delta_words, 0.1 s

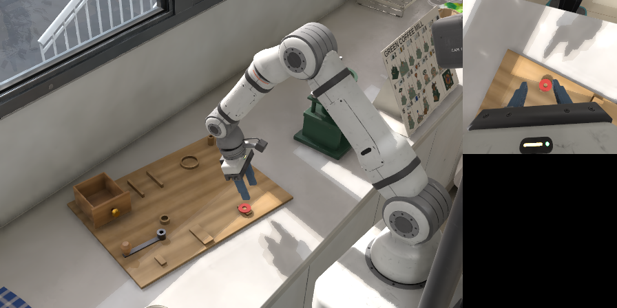R 68 1148 1248, 33 94 -11, -32 1 -95, 52. Base. Camera 1233, 1 64 77, 100 -2 0

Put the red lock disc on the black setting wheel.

R left 6 down 20 near 9 tipaway 0 B500500500
